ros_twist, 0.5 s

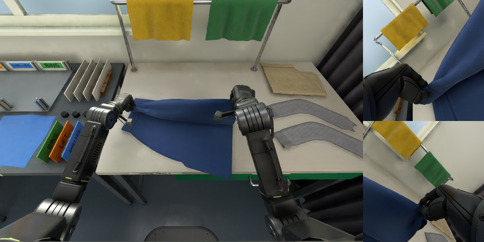R 540 -185 966, 46 -8 -88, 87 -14 47, 0, tips 13 43 101, 20 48 106, 3 44 105, -10 39 102, -23 41 92. L 620 214 850, 42 -9 -90, -88 18 -43, 1, tips 13 -28 105, 19 -42 105, 2 -40 107, -10 -38 102, -24 -74 92. Base. Head 0 53. Camera 130 0 1392, 60 0 -80, 0 -100 0

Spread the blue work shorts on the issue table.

right_twist: {linear: {x: -0.003, y: 0.000, z: 0.002}, angular: {x: 0.00, y: 0.00, z: 0.00}}
right_gripper: {position: 0.000}
right_thumb: {thumb_x: 0.000, thumb_y: 0.000, thumb_z: 0.000}
right_index: {index_x: 0.000, index_y: 0.000, index_z: 0.000}
right_middle: {middle_x: 0.000, middle_y: 0.000, middle_z: 0.000}
right_ring: {ring_x: 0.000, ring_y: 0.000, ring_z: 0.000}
right_little: {little_x: 0.000, little_y: 0.000, little_z: 0.000}
left_twist: {linear: {x: -0.002, y: 0.000, z: 0.002}, angular: {x: 0.00, y: 0.00, z: 0.00}}
left_gripper: {position: 0.000}
left_thumb: {thumb_x: 0.000, thumb_y: 0.000, thumb_z: 0.000}
left_index: {index_x: 0.000, index_y: 0.000, index_z: 0.000}
left_middle: {middle_x: 0.000, middle_y: 0.000, middle_z: 0.000}
left_ring: {ring_x: 0.000, ring_y: 0.000, ring_z: 0.000}
left_little: {little_x: 0.000, little_y: 0.000, little_z: 0.000}
cmd_vel: {linear: {x: 0.000, y: 0.000}, angular: {z: 0.000}}
head: {pan: 0.00, tilt: 0.00}
